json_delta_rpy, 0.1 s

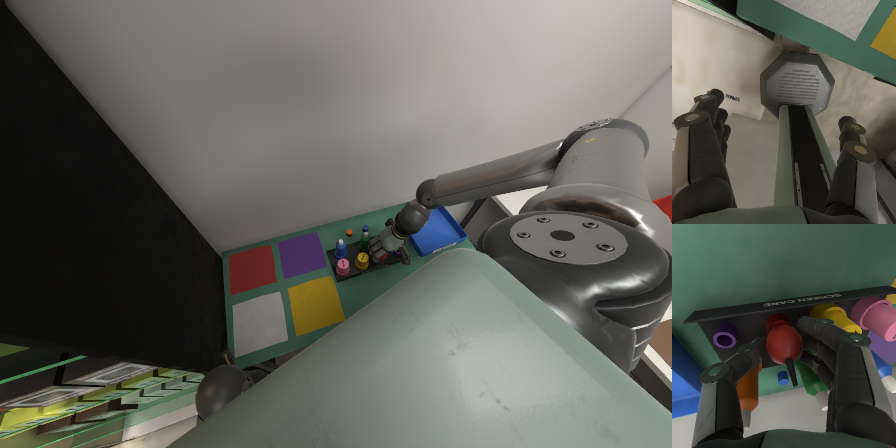R 358 -402 62, 17 14 -98, 24 95 18, 39, tips 0 -28 145, 23 25 146, 0 28 147, -23 25 146. L 211 105 102, 0 0 -100, 0 -100 0, 126, tips 0 76 145, 23 -74 147, 0 -74 147, -23 -74 147. Base. Camera 107 -47 806, 48 -32 -82, -55 -83 0

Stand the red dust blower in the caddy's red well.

{"right": {"thumb": {"thumb_x": 0.0, "thumb_y": -2.3, "thumb_z": 0.2}, "index": {"index_x": 0.0, "index_y": 1.4, "index_z": -0.1}, "middle": {"middle_x": 0.0, "middle_y": 2.6, "middle_z": 0.2}, "ring": {"ring_x": 0.0, "ring_y": 1.4, "ring_z": -0.1}}}
